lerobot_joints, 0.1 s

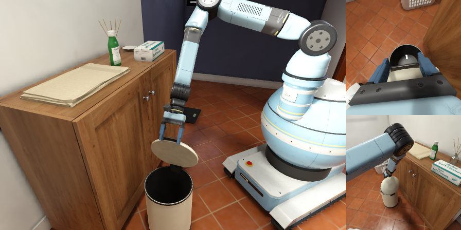R joints 48 71 38 105 74 2 24, 827 -92 599, 44 43 -79, 71 -71 1, 73. Camera 1135 608 1185, -36 -78 -51, -91 43 -1
{"j1.pos": 47.9, "j2.pos": 71.3, "j3.pos": 38.0, "j4.pos": 105.5, "j5.pos": 74.3, "j6.pos": 1.7, "j7.pos": 24.3, "grip.pos": 78}

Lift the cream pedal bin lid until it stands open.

{"j1.pos": 54.5, "j2.pos": 70.9, "j3.pos": 38.5, "j4.pos": 108.9, "j5.pos": 72.5, "j6.pos": 5.6, "j7.pos": 21.7, "grip.pos": 73}
